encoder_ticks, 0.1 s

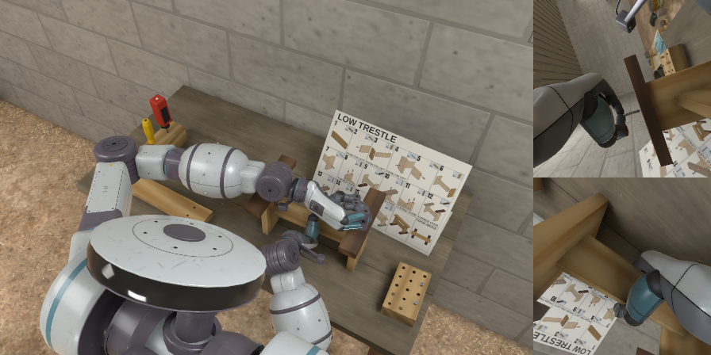R joints 40 10 -42 125 156 77 38, 676 20 99, 98 8 17, 17 2 -99, 24, tips 21 29 150, 31 81 151, 6 66 151. L joints 100 45 -81 123 93 -10 -95, 640 -127 248, 72 -66 -22, 65 75 -10, 0, tips 24 -47 133, 28 -67 136, 9 -55 83. Torso joints 409. Base. Camera -73 -300 1222, 53 36 -77, 51 -86 -4
2507,2160,1567,3473,3824,2923,2481,24,21,29,150,31,81,151,6,66,151,3184,2559,1124,3444,3106,1934,968,0,24,-47,133,28,-67,136,9,-55,83,409,0,0,2048

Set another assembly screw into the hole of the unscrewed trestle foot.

2509,2159,1566,3473,3823,2929,2476,10,25,72,136,30,64,147,7,59,148,3177,2558,1126,3442,3110,1934,958,0,25,-49,132,28,-64,134,9,-55,82,408,0,0,2048
